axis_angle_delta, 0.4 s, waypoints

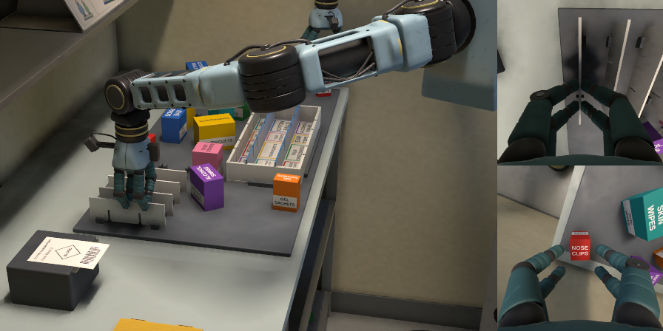R 552 -339 114, 1 0 -100, 72 69 0, 44, tips 19 -30 131, 19 30 131, -19 31 131, -19 -31 131. L 519 462 63, 0 0 -100, 36 -93 0, 0, tips 19 6 130, 19 -7 131, -19 -7 130, -19 6 130. Base. Camera -385 1480 810, 48 -75 -45, -84 -54 0

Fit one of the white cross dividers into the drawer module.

right position: 0.0 0.0 0.0; gripper: 4.5; thumb: 0.0 -0.1 0.0; index: 0.0 0.1 0.0; middle: 0.0 0.1 0.0; ring: 0.0 -0.1 -0.1
left position: -0.8 -2.5 7.9; rotation: -0.47 0.51 -0.72 0.7; gripper: 0.1; thumb: 0.0 -1.4 -0.7; index: 0.0 2.2 -1.3; middle: 0.0 2.2 -1.3; ring: 0.0 -2.1 -1.2
base: 0.0 0.0 0.0
